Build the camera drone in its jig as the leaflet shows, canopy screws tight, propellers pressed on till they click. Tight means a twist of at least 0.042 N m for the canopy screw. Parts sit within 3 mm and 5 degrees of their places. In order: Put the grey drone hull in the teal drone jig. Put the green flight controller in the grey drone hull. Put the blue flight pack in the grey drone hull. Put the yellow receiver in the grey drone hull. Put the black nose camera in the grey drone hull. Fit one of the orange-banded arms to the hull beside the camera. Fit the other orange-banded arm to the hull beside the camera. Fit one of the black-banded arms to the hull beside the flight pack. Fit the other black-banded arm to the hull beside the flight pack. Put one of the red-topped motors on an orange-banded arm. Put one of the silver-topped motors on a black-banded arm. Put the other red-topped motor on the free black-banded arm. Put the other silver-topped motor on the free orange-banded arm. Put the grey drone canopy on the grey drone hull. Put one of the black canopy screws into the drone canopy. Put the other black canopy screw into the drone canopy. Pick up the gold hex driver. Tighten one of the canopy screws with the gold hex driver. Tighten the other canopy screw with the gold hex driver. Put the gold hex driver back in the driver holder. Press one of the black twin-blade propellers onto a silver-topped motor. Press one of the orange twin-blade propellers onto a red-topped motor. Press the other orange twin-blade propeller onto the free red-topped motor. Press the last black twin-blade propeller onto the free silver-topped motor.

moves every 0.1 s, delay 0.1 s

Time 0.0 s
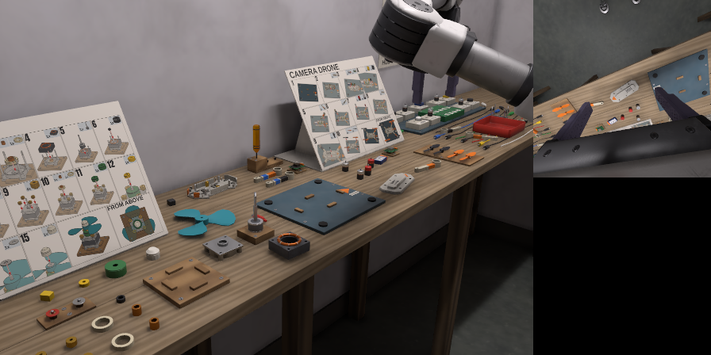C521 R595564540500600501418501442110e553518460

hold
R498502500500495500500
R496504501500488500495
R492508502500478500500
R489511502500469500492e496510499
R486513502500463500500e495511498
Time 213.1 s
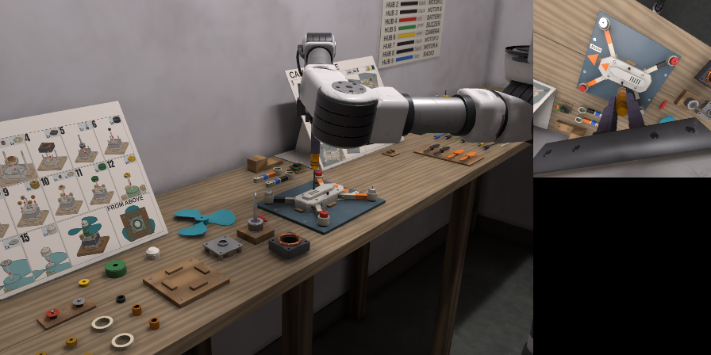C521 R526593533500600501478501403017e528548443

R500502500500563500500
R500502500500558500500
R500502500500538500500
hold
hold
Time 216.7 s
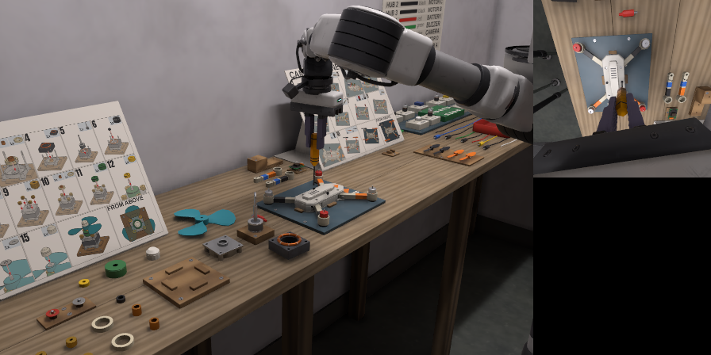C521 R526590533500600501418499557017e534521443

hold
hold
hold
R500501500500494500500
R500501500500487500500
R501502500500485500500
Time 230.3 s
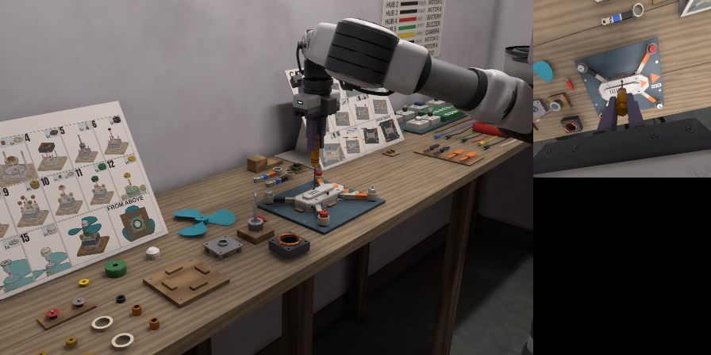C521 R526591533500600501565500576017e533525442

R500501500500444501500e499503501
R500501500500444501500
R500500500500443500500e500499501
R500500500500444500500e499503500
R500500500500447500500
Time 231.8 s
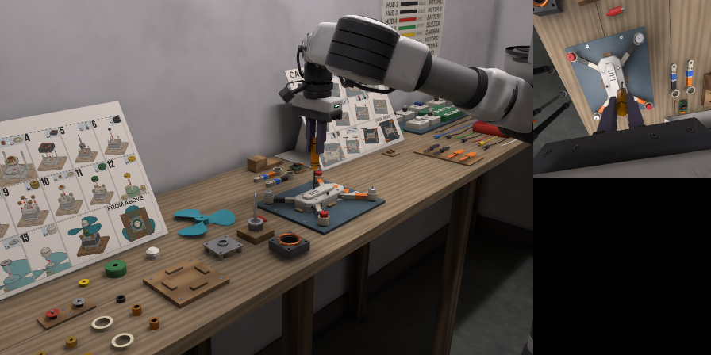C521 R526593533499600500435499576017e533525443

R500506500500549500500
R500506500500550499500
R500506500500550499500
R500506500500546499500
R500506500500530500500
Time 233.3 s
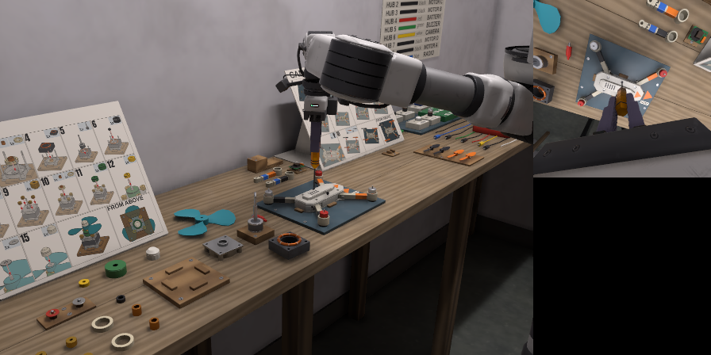C521 R526592533499600501519499598017e531531442

R500492499500498500500
R501485498500494500500
R504486495500482500500
R508492492500470499500
R510497490500463499500e506491491
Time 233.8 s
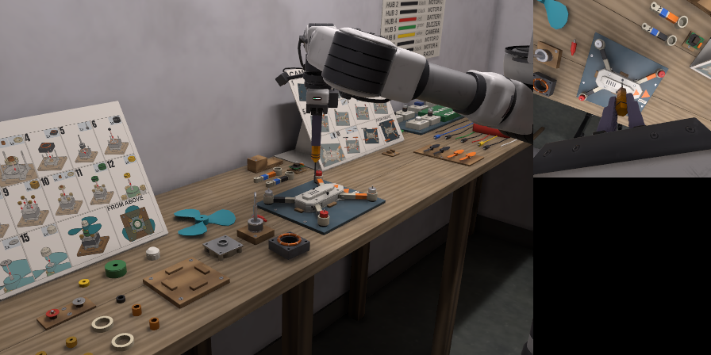C521 R527587532499600501508499600017e532527441

R511500490500462500500
R510502490500462500500e504498491
R510503490500464500500e501507492
R508506492500471499500
R506509494500480500500
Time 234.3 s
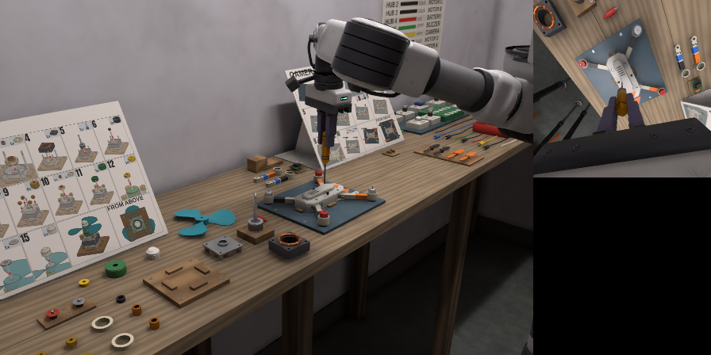C521 R533587527499600501440499580017e535526435

R503506497499489500500
hold
hold
hold
hold
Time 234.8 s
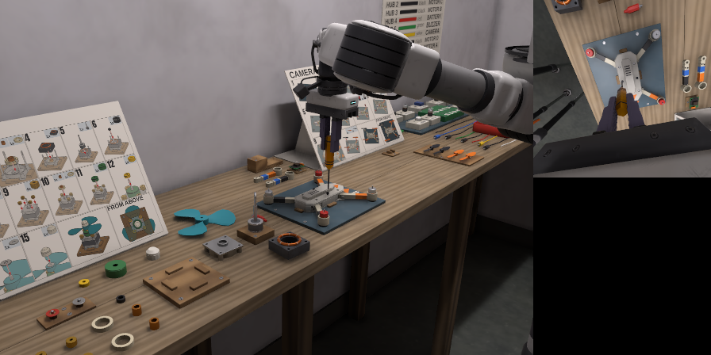C521 R534589525500600500430500571017e535525435

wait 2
R500502500501495500500
R500503500500491500500
R500503499500489500500
R500502500500489500500
R499502500500493500500
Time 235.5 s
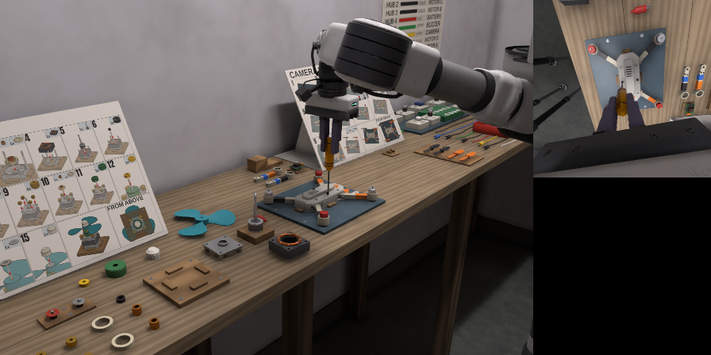C521 R534591525500600500422500562017e535525435

R500502500
R500504500
R500505500500504500500
R500504500500524500500
R500503500500547500500
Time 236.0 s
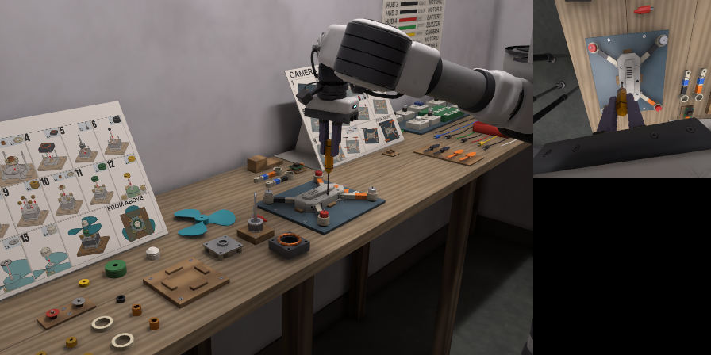C521 R534592525500600500422500563017e535525435

R500502500500560500500e494521498
R500502500500563500500
R500502501500563500500
R500502501500563500500
R500502501500563500500
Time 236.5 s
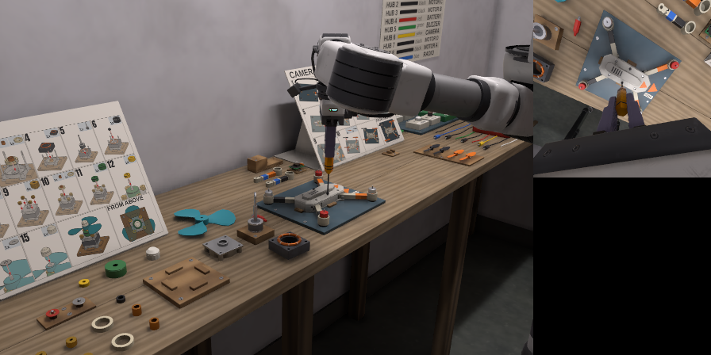C521 R534592526499600500516500599017e533533435

R500502501501563500500
R500502500501563499500
R500502501500563500500e497518499
R500502501500563500500
R500502501500563500500
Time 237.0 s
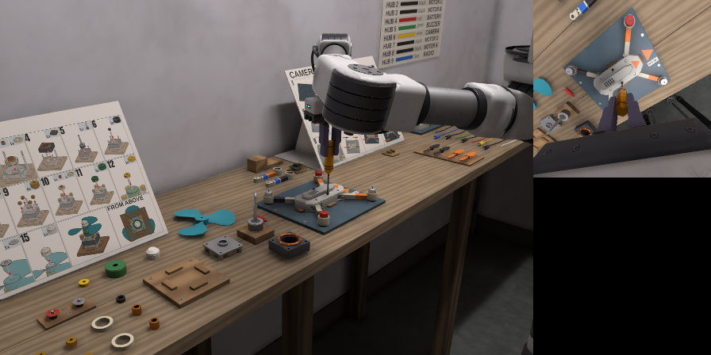C521 R534592526499600501596500528017e531540435

R500502500501563499500
R500502500501563500500
R500502501500563500500
R501502501500563500500
R500502501500563500500e500499499
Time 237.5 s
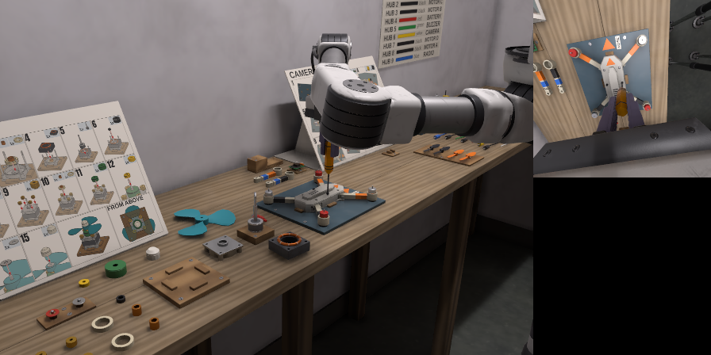C521 R534592526500600500559500419017e530547436

R500502500500563499500e501495497
R500502500500563499500
R500502500500563500500
R500502500500563500500
R500502500500563500500e501493498
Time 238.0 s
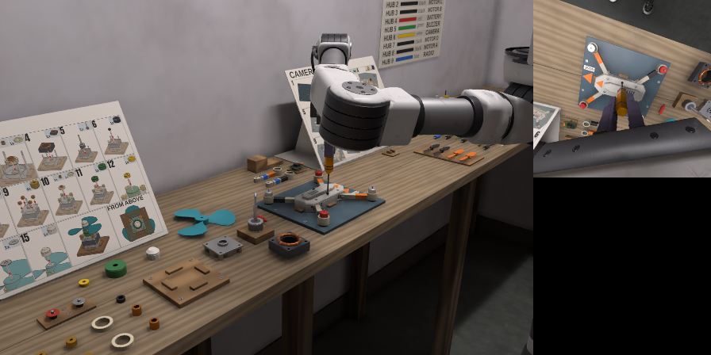C521 R534592525500600500463500407017e530547436

R500502500500563500500
R500502500500559500500
R500502500500538500500
hold
hold
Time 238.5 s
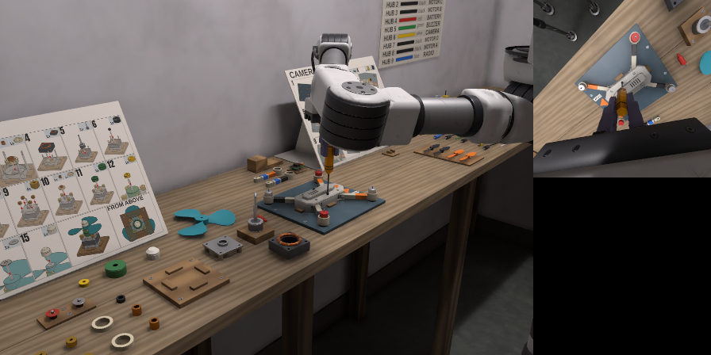C521 R534592525500600500404500471017e530547436

hold
R500499500
R500496500500496500500
R500495500500476500500
R500497500500453500500
R500499501500441500500
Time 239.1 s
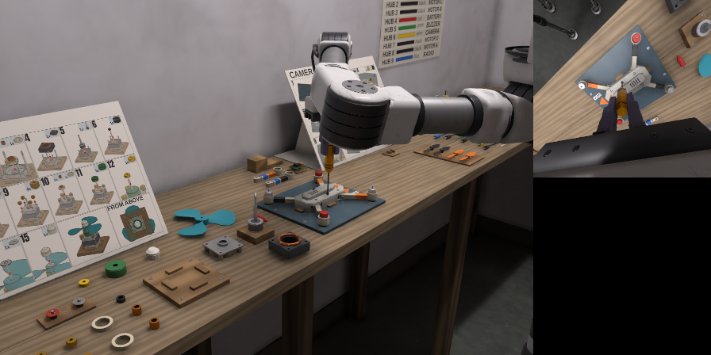C521 R534591525500600500409500459017e530546435

R500500500500439500500
R500500500500440499500
R500500500500440500500
R500499501500439500500
R500499500500439500500
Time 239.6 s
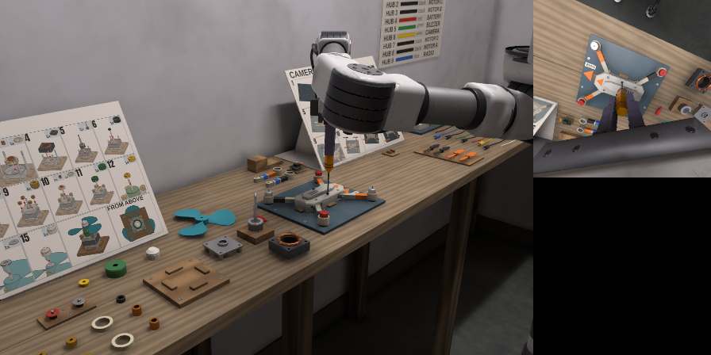C521 R534591526500600500492500400017e531540435

R500500500501439500500
R500500500501439500500
R500500500500439500500
R499500500500439500500
R499500500500439500500
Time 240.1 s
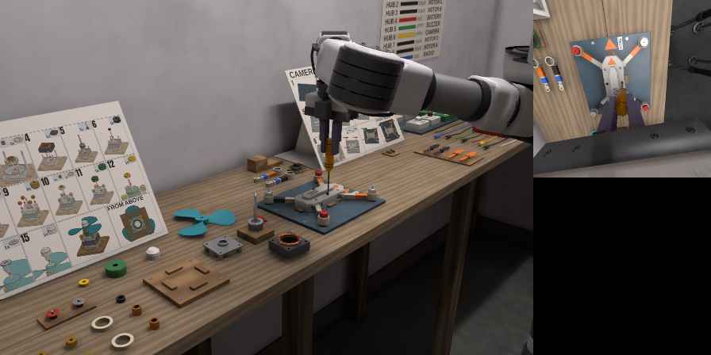C521 R534591526500600501585500447017e533532434

R500499500500439500500
R500499500500439500500e504487501
R500500500500439500500e501497500
R500500500500440500500e501498500
R500499500500440500500e499503499
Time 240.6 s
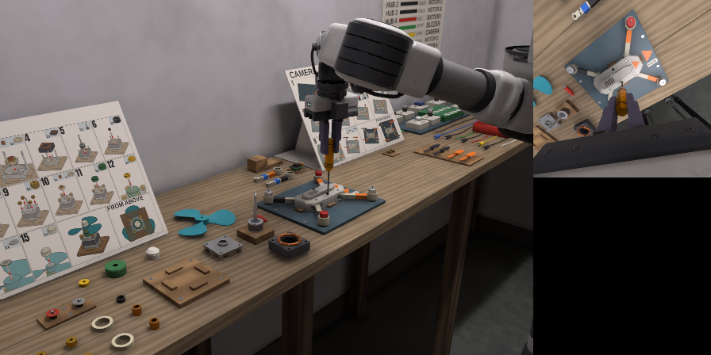C521 R534591526500600501580499560017e535525435

R500498499500439501500e501497500
R500499499500439500500e500500500
R500499500500439500500e500500499
R500498500500439500500e500500501
R500498500500439500500e499502501
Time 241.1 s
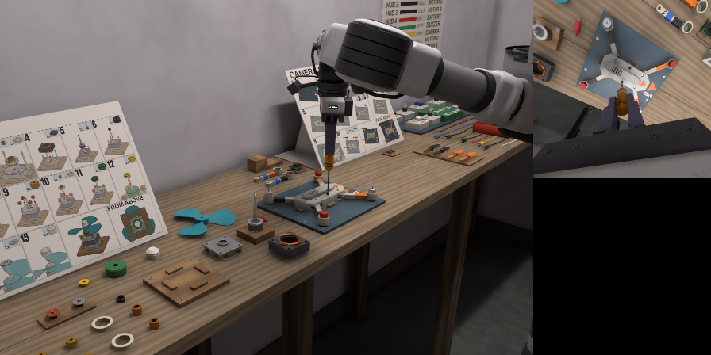C521 R534591525499600501495499600017e535525434

R500498500500443500500
R500499500500463500500e501496501
hold
R500500500500498500500
hold
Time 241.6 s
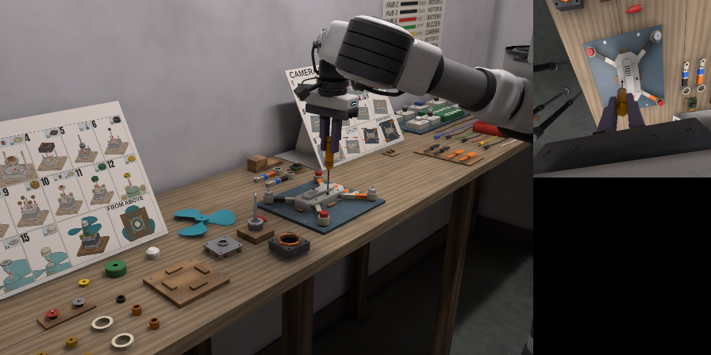C521 R534590525499600500427499569017e536524435

hold
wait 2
R500500500500504500500
R500501500500510500500
R500502500500518500500
R500502500500524500500
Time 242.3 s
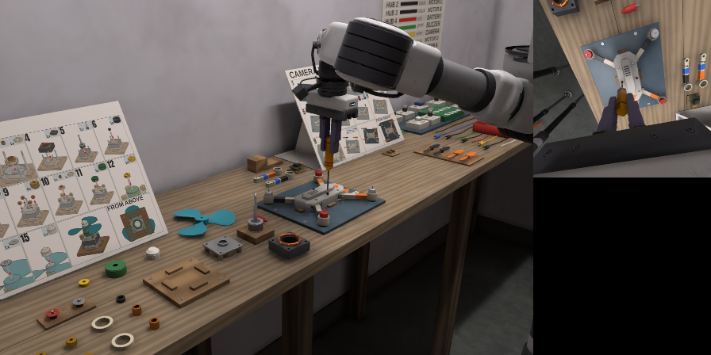C521 R534590525499600500434499575017e535524435

R500502500500522500500
R500502500499515500500
R500502500499507500500
R500502500500502500500
R500503500
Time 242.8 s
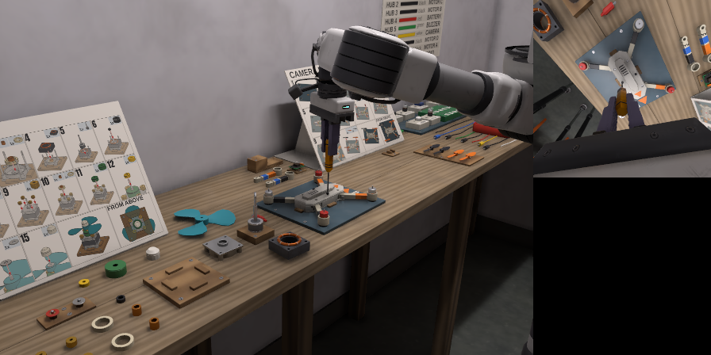C521 R534591525499600500457500590017e534527435

R500505500500504500500
R500504500500523500500
R500504500500544500500
R499504500500556500500
R499504500500559500500e495521500
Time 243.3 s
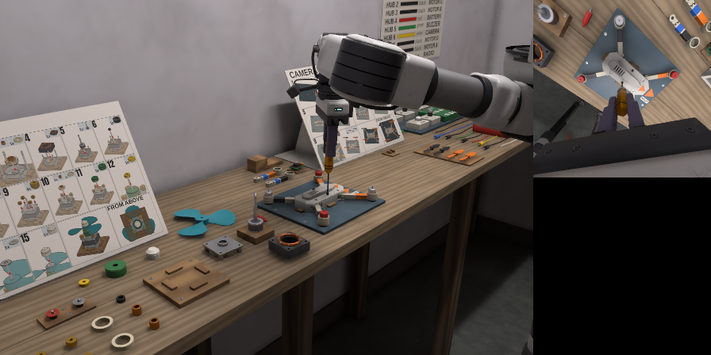C521 R534592525499600500497500600017e534530435

R500504500500559500500
R500504500500558500500
R500504500500558500500
R500504501500559500500
R500504501500559500500
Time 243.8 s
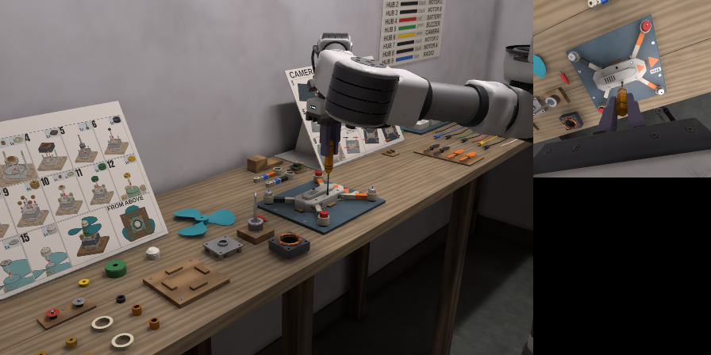C521 R534592525499600501585500553017e532538434

R500504501500559500500
R500504500500558500500
R500504500500558500500e498516501
R500504500500559500500
R500504501500559500500
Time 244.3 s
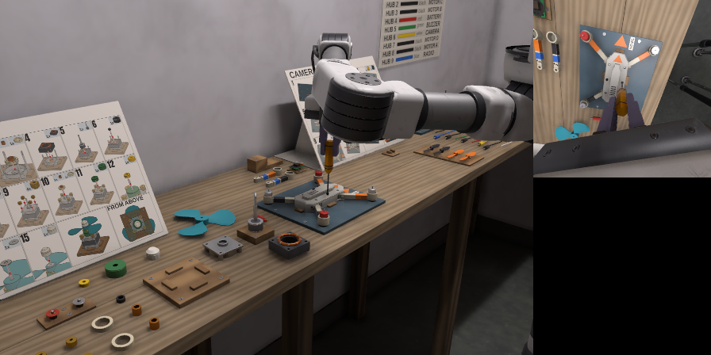C521 R534592525499600501589501454017e531544435

R500504500500559499500
R500504500500559499500
R500504500500558500500e501496499
R500504500500558500500e501493499
R500504500500559500500
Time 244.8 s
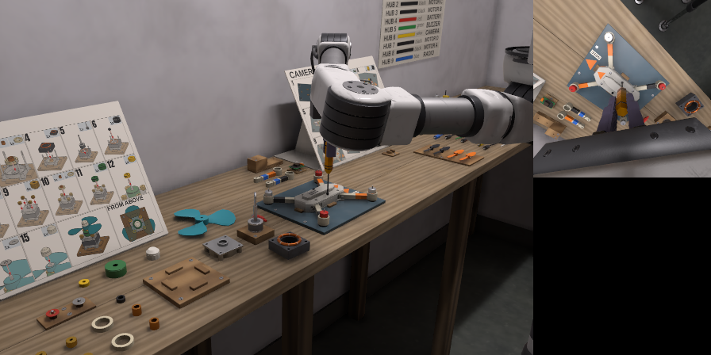C521 R534592525500600501495501400017e531546435

R500504500500559500500
R500504500500559500500
R500504500500558500500e500501501
R500504500499558500500e501491499
R500504500500555500500e501495500
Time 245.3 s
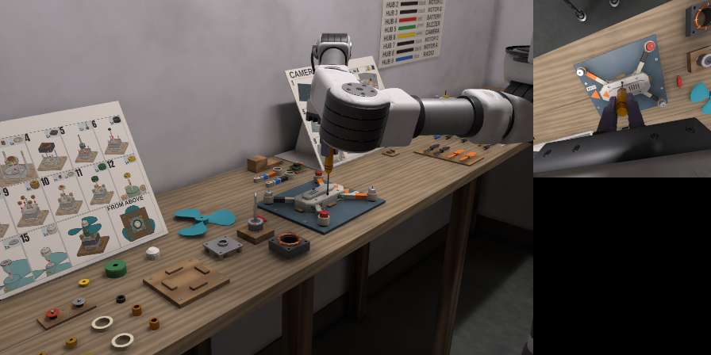C521 R534592525500600500417500445017e530548435

R500504500500536500500
hold
R500504500500503499500
hold
hold
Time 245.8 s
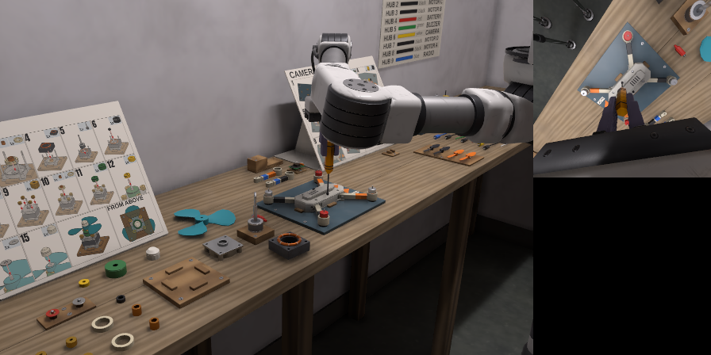C521 R534592525500600500401500484017e530546435

R500500500
R500498500500496500500
R500497500500476500500
R500497500500453500500
R500498500500441500500
R500500500500440500500
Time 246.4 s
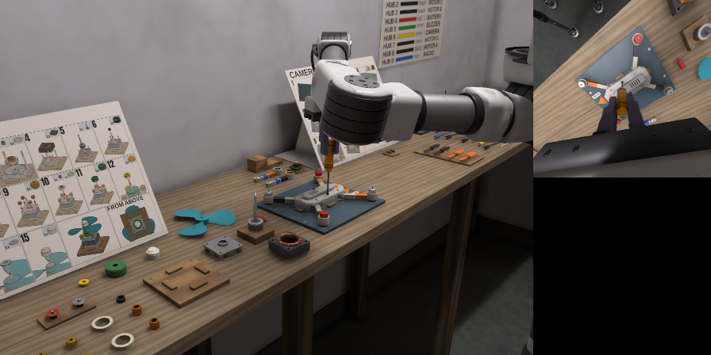C521 R534591525500600500412500453017e531544435

R500500500500440500500
R500500501500439500500
R500500501500439500500
R500500500501439500500
R500500500501439500500
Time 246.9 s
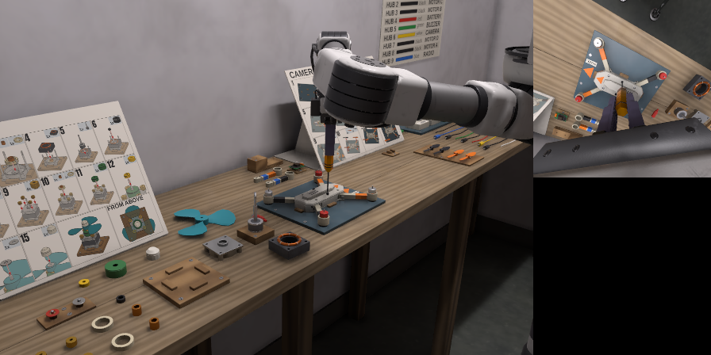C521 R534591526500600500511500401017e533535434

R500500500500439500500
R500500500500439500500
R500500500500439500500
R500499500501440500500
R499499500501440500500
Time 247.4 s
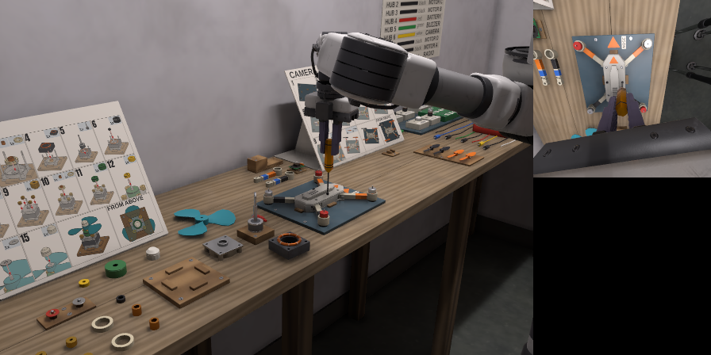C521 R534591526500600501589501454017e534528434

R499500500500439500500e501495500
R500500500500439500500e499501501
R500500500500439500500e499502500
R500499499500439500500e500501500
R500499499500439500500
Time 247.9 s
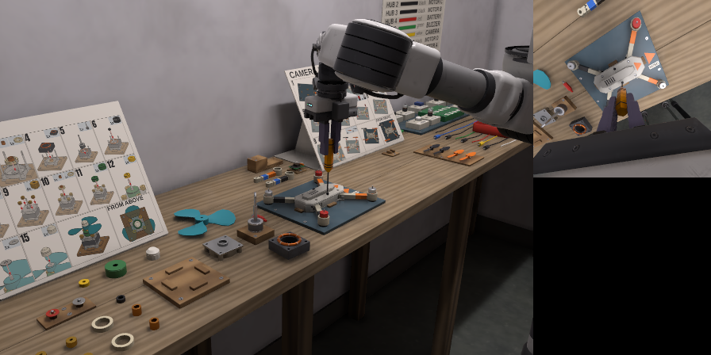C521 R533591526499600501582500557017e535525435

R500499500500439500500e499502500
R500498500500439500500e499502501
R500498500500439500500e498505501
R500498500500439500500e499502501
R500499500500443500500
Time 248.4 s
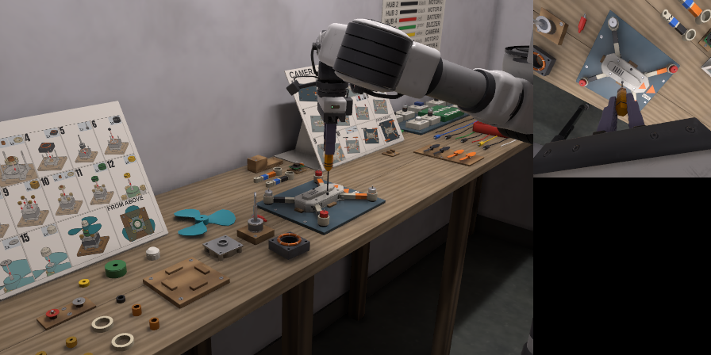C521 R533590525499600500486500599017e535525435

R500499499500464500500
R500499499500486500500
hold
hold
R500500500500500500500
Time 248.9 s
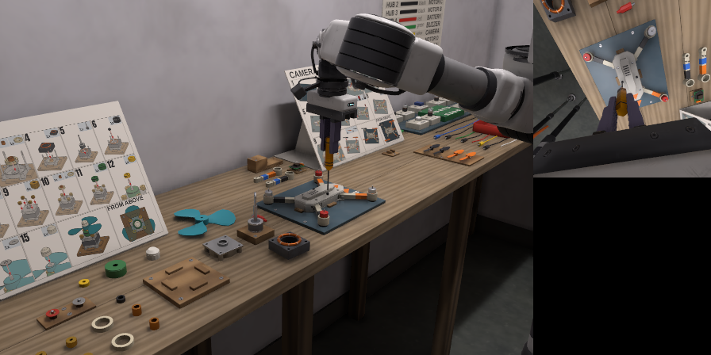C521 R533590525500600500437499578017e536523435

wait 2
R500501500500491500500
R500502501500483500500
R500503500500479500500
R500503500500481500500
R500502500500488500500
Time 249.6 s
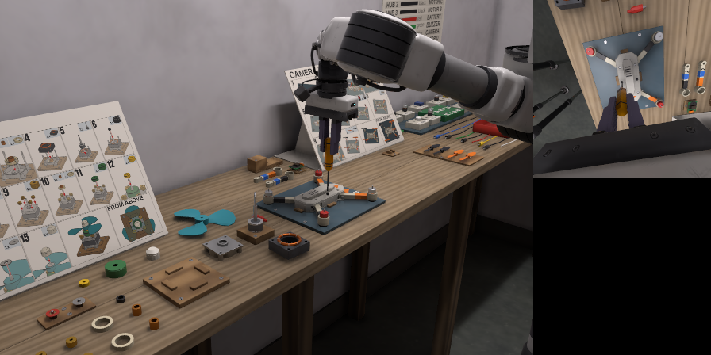C521 R533591525500600500423500564017e536522435

R500502500
R500504500
R500505500500504500500
R500504500500525500500
R500502500500547500500e494518499
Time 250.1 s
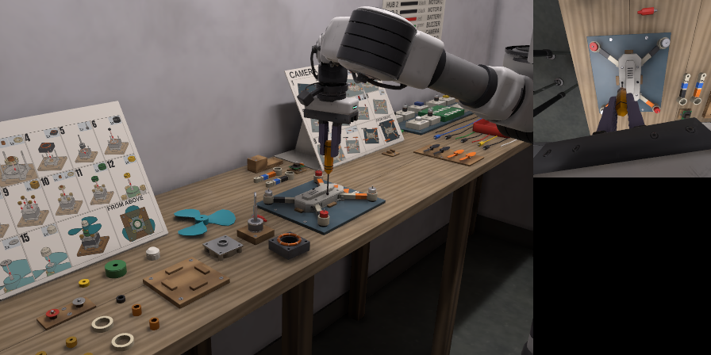C521 R534592525500600500420500560017e536522435

R500503500500560500500
R500503500500563500500
R500503500500563500500
R500503501500563500500
R500503501500563500500
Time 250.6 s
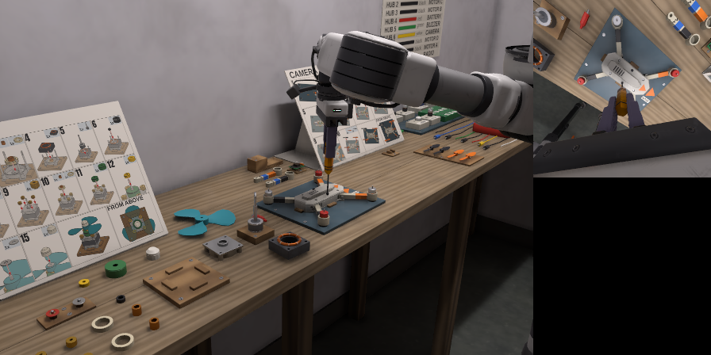C521 R534592525499600500502500600017e534530434

R500503501500564500500e496519499
R500503500500564500500
R500503500500563500500
R500503500500563500500
R500503501500563500500
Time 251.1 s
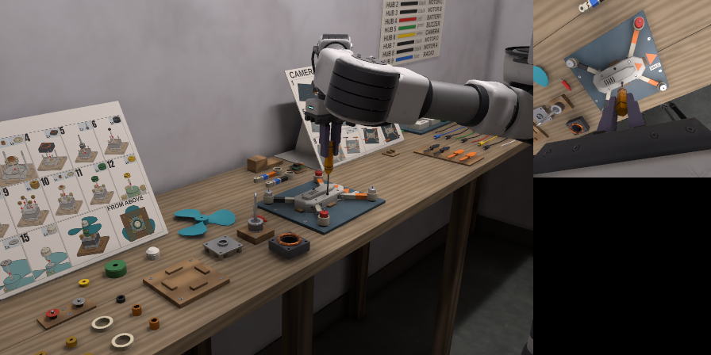C521 R534593526499600501591500542017e532538434

R500503501500563500500
R500503501500563499500e497517501
R500503500500564499500
R500503500500564500500
R500503500500563500500
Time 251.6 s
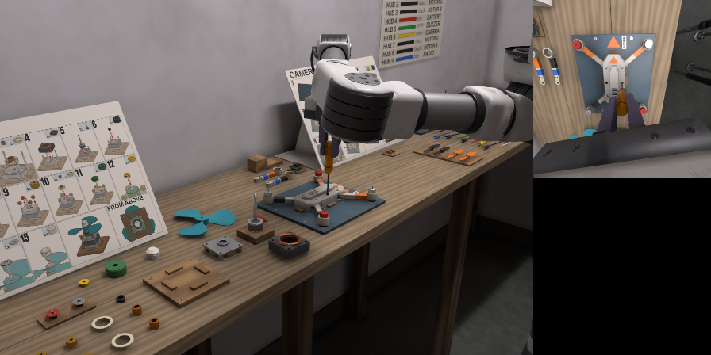C521 R534593526500600501578500437017e531544435

R500502501500563500500
R500503500500563499500e499506502
R500503500500563499500e501495498
R500503500500563499500
R500502500500564500500
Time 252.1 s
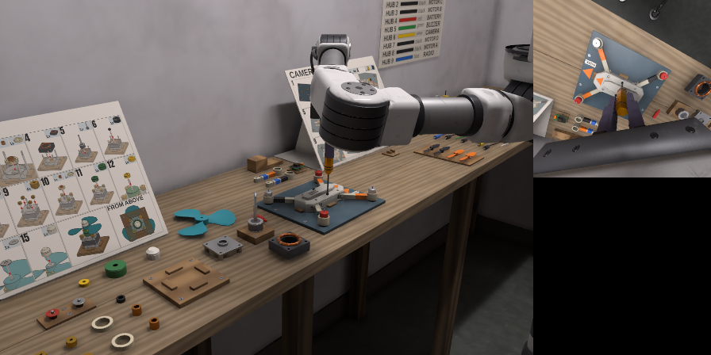C521 R534593525500600500477500403017e530546435

R500503500500564500500
R500503500500559499500
R500502500500538499500
R500502500500516500500
hold
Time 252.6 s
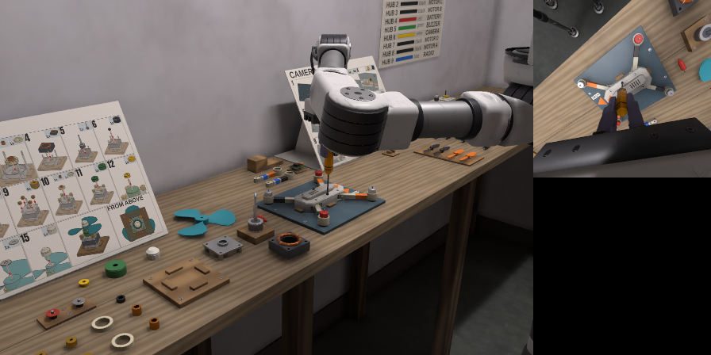C521 R534593525500600500406500465017e530549436

hold
R500499501
R500496501500496500500
R500496500500476500500
R500497500500454500500
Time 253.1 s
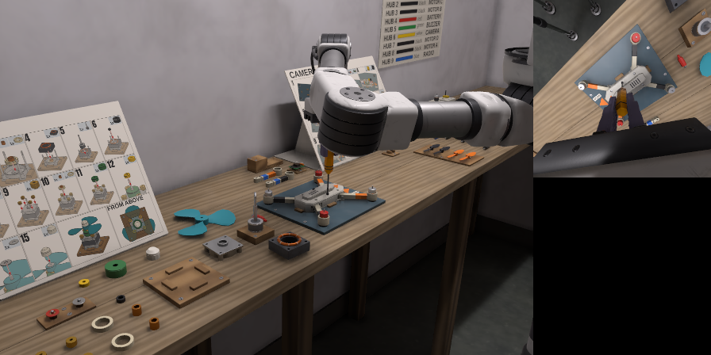C521 R534592525500600500406500466017e530549436

R500499500500442500500
R500500500501439500500
R500500500501439500500
R500499500500439500500
R500500500500439500500
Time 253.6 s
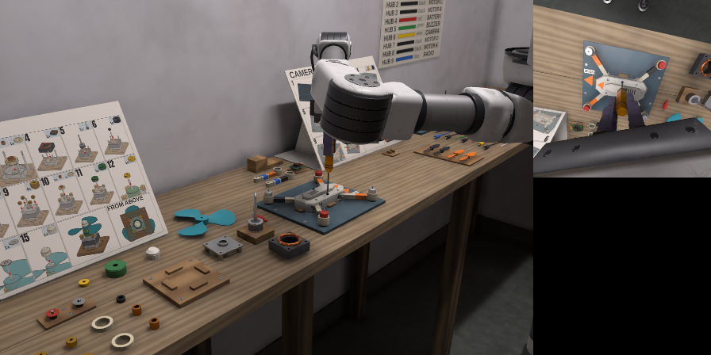C521 R534591525500600501485501401017e531542435

R500500500500439500500
R500500500501440500500
R499500500500440500500
R500500500500439500500e502489499
R500499501500439500500
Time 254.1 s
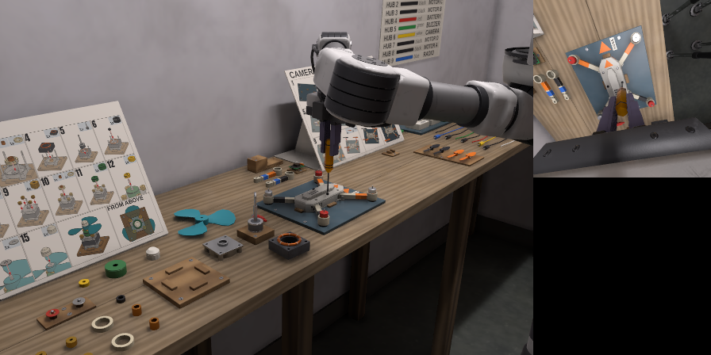C521 R534592525500600501573501432017e532536434

R500500500500439500500
R499500500500439500500
R499500500501439500500
R500499500501439501500
R500499499500439500500
